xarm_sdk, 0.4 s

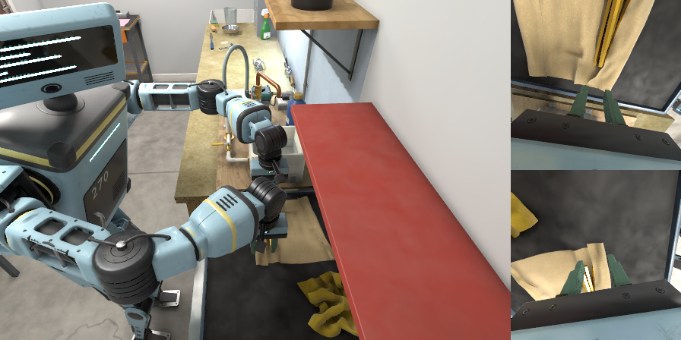R 573 -145 49, -1 0 -100, -98 -17 1, 42. L 574 65 57, -1 0 -100, -99 -17 1, 28. Base. Camera 590 -599 746, -6 74 -67, 100 9 0
right.set_servo_cartesian([573.5, -145.2, 49.2, 179.5, -0.1, -79.9])
right.set_gripper_position(326)
left.set_servo_cartesian([573.8, 64.6, 57.2, 179.7, -0.1, -80.3])
left.set_gripper_position(216)
base.move(0.0, 0.0, 0.0)

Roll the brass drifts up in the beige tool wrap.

right.set_servo_cartesian([573.2, -144.2, 37.9, 179.5, -0.1, -79.9])
right.set_gripper_position(303)
left.set_servo_cartesian([573.9, 63.5, 43.7, 181.1, -0.3, -80.3])
left.set_gripper_position(193)
